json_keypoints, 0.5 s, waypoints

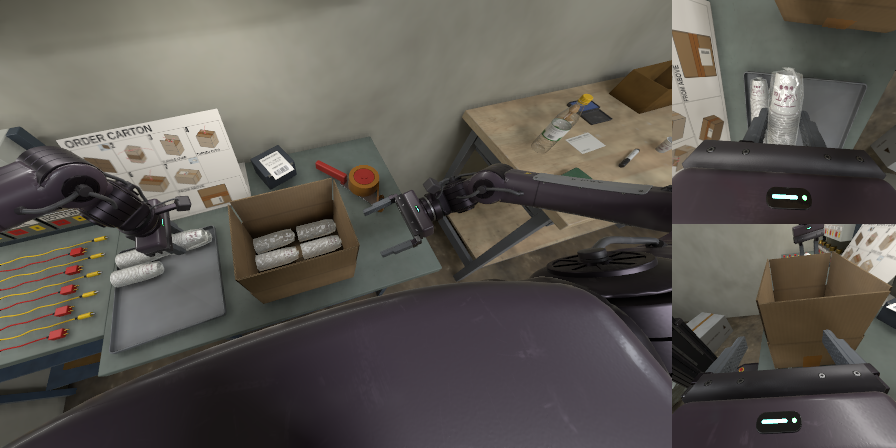R 356 -199 189, 1 94 -34, 100 -1 0, 110. L 486 278 168, 14 0 -99, -99 -3 -14, 43. Base. Head -17 60. Camera 119 -20 715, 47 -15 -87, -30 -95 0
{"right": {"points": [355.2, -311.8, 230.3, 291.2, -198.4, 189.5, 421.1, -199.8, 189.0]}, "left": {"points": [469.5, 277.8, 286.6, 455.0, 277.1, 163.3, 517.7, 279.2, 172.2]}, "base": [0.0, 0.0, 0.000], "head": [-0.302, 1.049]}

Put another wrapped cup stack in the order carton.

{"right": {"points": [355.3, -312.0, 230.7, 291.5, -198.6, 189.8, 421.3, -200.0, 189.3]}, "left": {"points": [431.5, 190.9, 380.6, 430.4, 191.1, 256.7, 490.1, 191.2, 271.5]}}
